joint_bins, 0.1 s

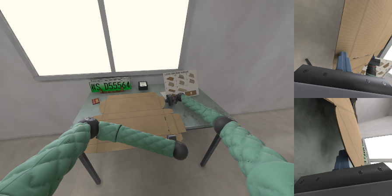R joints 59 32 -60 45 139 -74 -7, 1003 -272 900, 10 95 -29, 3 29 96, 0. L joints 68 4 -107 108 16 -99 20, 604 -231 853, 76 0 -65, 65 0 76, 0. Torso joints 758. Base. Camera 154 -17 1536, 83 -11 -55, -14 -99 0

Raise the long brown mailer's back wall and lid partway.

127 124 132 123 133 119 125 0 128 128 128 128 128 128 128 1 128 128 128 128
